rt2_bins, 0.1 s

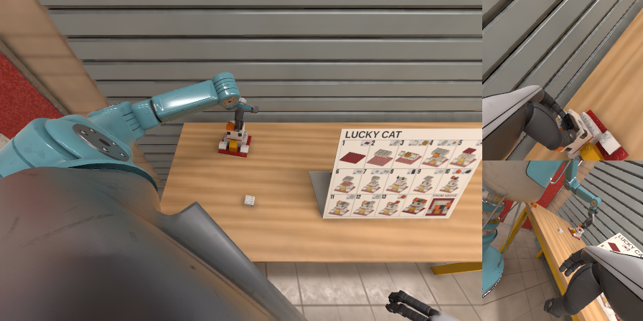R 343 -230 80, 3 17 -98, 17 97 17, 60, tips 15 10 125, 21 84 126, 4 85 125. L 506 442 131, 0 0 -100, -84 -54 0, 16, tips 15 -25 124, 15 -67 125, 7 -45 63. Base. Head 45 52. Camera 125 53 585, 43 43 -79, 71 -71 0

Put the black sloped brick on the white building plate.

0 128 128 128 128 128 128 97 128 128 128 128 128 128 128 128 128 127 128 126 128 128 128 253 128 128 128 128 128 128 128 128 128 128 128 128 128 128
